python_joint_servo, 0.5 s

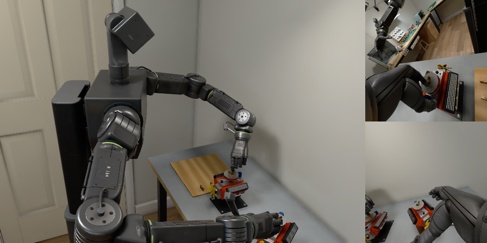R joints -38 79 25 108 134 -36 -1, 448 -322 276, 2 81 -59, 100 -1 1, 81, tips 12 -21 97, 17 101 98, 3 101 98, -11 101 96, -23 96 79. L joints 73 37 -90 88 112 -62 -70, 473 84 160, 0 0 -100, 34 94 -1, 22, tips 13 -13 104, 14 -57 104, 5 -37 62, -8 -34 55, -18 -33 50. Torso joints 815. Base. Camera 205 -1036 940, 4 89 -45, 100 -4 2
right.servo_j([-0.657, 1.382, 0.432, 1.879, 2.339, -0.624, -0.019])
right.gripper.move(0.081)
right.move_thumb(0.012, -0.021, 0.097)
right.move_index(0.017, 0.101, 0.098)
right.move_middle(0.003, 0.101, 0.098)
right.move_ring(-0.011, 0.101, 0.096)
right.move_little(-0.023, 0.096, 0.079)
left.servo_j([1.273, 0.650, -1.574, 1.536, 1.952, -1.088, -1.216])
left.gripper.move(0.022)
left.move_thumb(0.013, -0.013, 0.104)
left.move_index(0.014, -0.057, 0.104)
left.move_middle(0.005, -0.037, 0.062)
left.move_ring(-0.008, -0.034, 0.055)
left.move_little(-0.018, -0.033, 0.050)
torso.move(0.815)
base.move(0.000, 0.000, 0.000)

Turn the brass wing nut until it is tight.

right.servo_j([-0.642, 1.385, 0.414, 1.863, 2.359, -0.630, -0.039])
right.move_thumb(0.012, -0.021, 0.098)
right.move_index(0.017, 0.100, 0.098)
right.move_middle(0.003, 0.100, 0.099)
right.move_ring(-0.011, 0.101, 0.095)
right.move_little(-0.024, 0.098, 0.078)
left.servo_j([1.275, 0.620, -1.577, 1.525, 1.944, -1.071, -1.188])
left.gripper.move(0.043)
left.move_thumb(0.013, -0.012, 0.104)
left.move_index(0.005, -0.096, 0.098)
